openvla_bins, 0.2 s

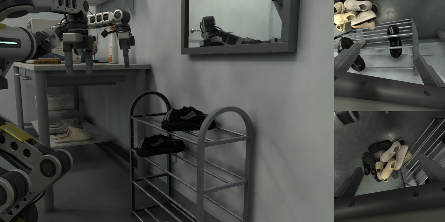R -291 -134 1057, 0 99 16, 28 -16 95, 110. L -178 -214 1398, 11 99 -3, -9 4 99, 110. Camera 778, 0 -99 -16

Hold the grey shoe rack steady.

128 128 128 128 128 128 255 132 142 128 113 111 126 255
